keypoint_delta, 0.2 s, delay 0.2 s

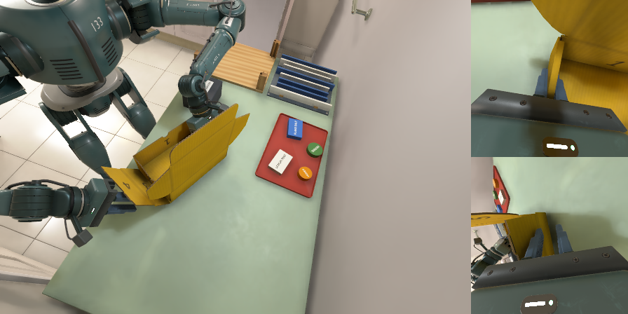R -191 623 215, 68 68 27, -48 69 -54, 26. L 15 666 446, 39 85 -37, -68 -1 -74, 9. Base. Camera 1554, 10 85 51, 99 -12 0

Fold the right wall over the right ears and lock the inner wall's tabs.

R518461553528492469478524415 L498506500510499508498498495 B500500500
